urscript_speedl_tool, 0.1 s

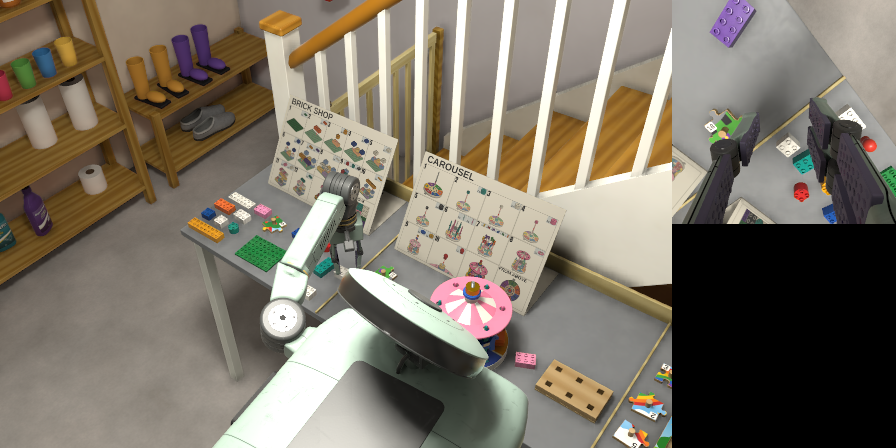R -52 1285 1264, 1 100 0, -99 1 -14, 42. Base. Camera 1448, -4 67 74, 100 6 0

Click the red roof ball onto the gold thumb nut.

speedl(in_tool([-0.142, 0.163, 0.084, -0.03, 0.00, -0.69]), a=5)
rq_move(166)
set_base([0.000, 0.000, 0.00])
